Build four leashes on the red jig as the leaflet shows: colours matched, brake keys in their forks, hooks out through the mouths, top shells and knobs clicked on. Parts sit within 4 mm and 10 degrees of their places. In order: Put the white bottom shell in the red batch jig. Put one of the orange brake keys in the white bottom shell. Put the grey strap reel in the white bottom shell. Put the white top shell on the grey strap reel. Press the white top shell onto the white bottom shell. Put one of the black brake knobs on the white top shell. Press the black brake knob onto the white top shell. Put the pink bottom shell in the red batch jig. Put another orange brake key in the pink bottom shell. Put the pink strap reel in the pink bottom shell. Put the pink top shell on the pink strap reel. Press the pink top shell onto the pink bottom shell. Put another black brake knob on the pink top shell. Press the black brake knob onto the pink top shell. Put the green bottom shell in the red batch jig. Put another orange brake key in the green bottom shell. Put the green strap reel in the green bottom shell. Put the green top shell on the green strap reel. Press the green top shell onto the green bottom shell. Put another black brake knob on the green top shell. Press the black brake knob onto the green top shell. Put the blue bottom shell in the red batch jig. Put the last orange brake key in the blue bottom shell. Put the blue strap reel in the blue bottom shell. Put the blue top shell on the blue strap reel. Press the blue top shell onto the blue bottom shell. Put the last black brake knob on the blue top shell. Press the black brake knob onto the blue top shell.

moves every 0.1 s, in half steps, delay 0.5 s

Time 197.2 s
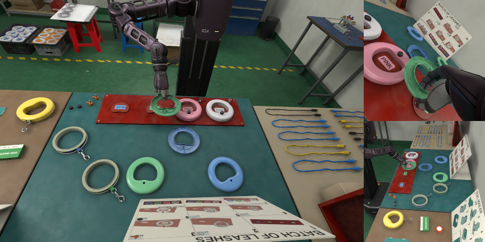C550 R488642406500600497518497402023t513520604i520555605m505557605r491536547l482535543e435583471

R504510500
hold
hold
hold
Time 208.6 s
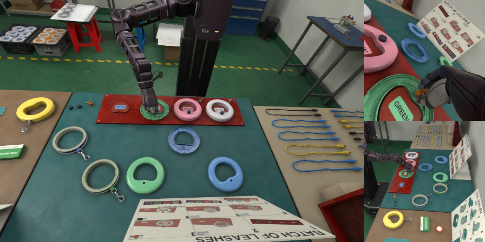C550 R480651388504600500535499406009t512528604i520550606m505549605r492535550l482534545e439587465

hold
R502498502
hold
Rt501504499i500497499m500499499
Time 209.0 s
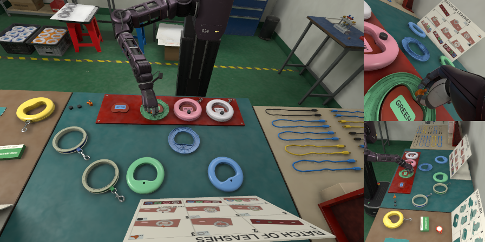C550 R480653388504600500535499406009t512528604i520550606m505549605r492535550l482534545e439587465

Rt500501500i500499500
Rt500499500i500501500m500501500
Rt500497500i500504500m500503500
Rt500495500i500505500m500506501
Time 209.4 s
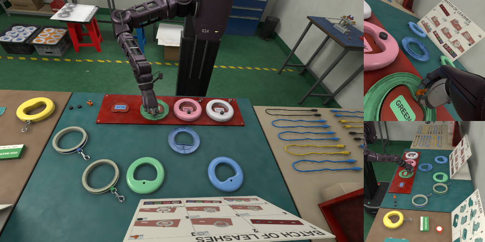C550 R480653388504600500535499406009t512528604i520550606m505549605r492535550l482534545e439588465

Rt500488499i499512499m500513500r500500502l500500501
Rt500491500i499510500m500511500r500500503l500500502
Ri500507500l500500503
Ri500502500l501499504
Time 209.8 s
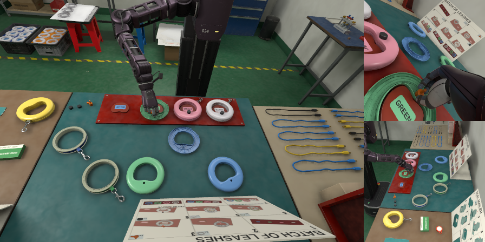C550 R480653388504600500535499406012t512526605i520551606m505550605r492535550l482534545e439588465

Rm501500500r500500502
hold
hold
R502496502r500499501
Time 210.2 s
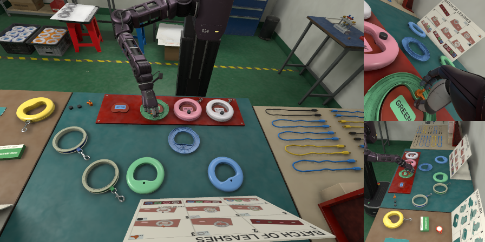C550 R480653388504600500535499406033t512516604i520562606m505562605r492535552l482534547e439588465

R502484502
R502468500
R500450500r500499501
R492436499500504502500
R471434488500512502500
